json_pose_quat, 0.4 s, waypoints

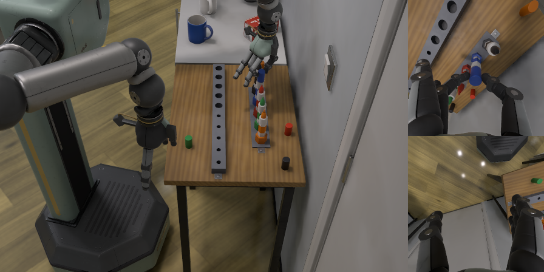R 418 -301 261, 0 0 -100, 0 100 0, 126, tips 0 -75 145, 23 74 147, 0 74 147, -23 74 147. L 595 247 152, -3 0 -100, 67 74 -2, 19, tips 0 19 144, 23 -89 140, 0 -18 146, -23 -79 145. Base. Camera 734 -1008 1156, -18 66 -73, 97 25 -1
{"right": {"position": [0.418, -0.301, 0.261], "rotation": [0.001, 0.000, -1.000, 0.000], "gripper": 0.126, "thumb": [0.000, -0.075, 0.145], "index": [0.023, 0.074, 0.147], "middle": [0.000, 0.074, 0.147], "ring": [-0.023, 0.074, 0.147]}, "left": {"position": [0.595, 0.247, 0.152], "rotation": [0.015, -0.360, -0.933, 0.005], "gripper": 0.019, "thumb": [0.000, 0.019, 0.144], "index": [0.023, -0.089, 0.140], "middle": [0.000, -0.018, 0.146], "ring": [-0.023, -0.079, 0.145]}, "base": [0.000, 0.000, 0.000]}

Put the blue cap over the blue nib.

{"left": {"position": [0.595, 0.247, 0.151], "rotation": [0.016, -0.360, -0.933, 0.006], "gripper": 0.026, "thumb": [0.000, 0.024, 0.145], "middle": [0.000, -0.022, 0.146], "ring": [-0.023, -0.078, 0.145]}}
